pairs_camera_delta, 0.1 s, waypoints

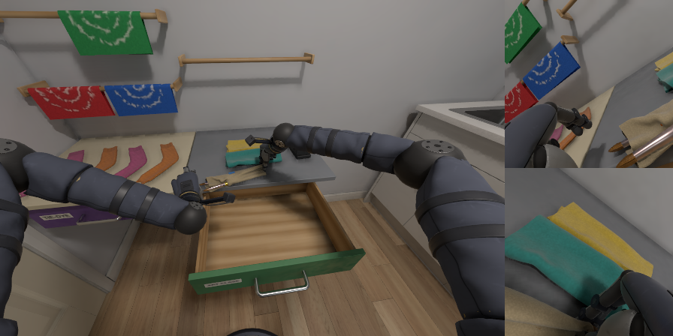R 47 -8 700, -8 79 61, -19 -61 77, 0, tips 15 37 125, 24 50 126, 7 49 126, -10 42 61, -22 40 55. L -203 68 595, -21 28 94, 32 92 -20, 88, tips 15 5 124, 24 -98 126, 6 -97 125, -10 -40 66, -21 -39 59. Base. Head 0 39. Camera 1255, 0 -78 -63

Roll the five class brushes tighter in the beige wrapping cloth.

R: position x=+0 y=+0 z=+0 rotation rx=+0.0 ry=-0.1 rz=-0.2 thumb thumb_x=+0 thumb_y=+8 thumb_z=-2 index index_x=-1 index_y=-4 index_z=-1 middle middle_x=-1 middle_y=-4 middle_z=-2 ring ring_x=+0 ring_y=+0 ring_z=+0 little little_x=+0 little_y=+0 little_z=+0 | L: position x=+7 y=+1 z=-1 rotation rx=-0.1 ry=-0.5 rz=-0.4 grip=-33 thumb thumb_x=+0 thumb_y=-18 thumb_z=+0 index index_x=+0 index_y=+17 index_z=-1 middle middle_x=+0 middle_y=+18 middle_z=+0 ring ring_x=+0 ring_y=+0 ring_z=-1 little little_x=+0 little_y=+0 little_z=+0 | base forward=-1 left=+0 turn_left=+0.0 | head pan=-0.7 tilt=-0.2
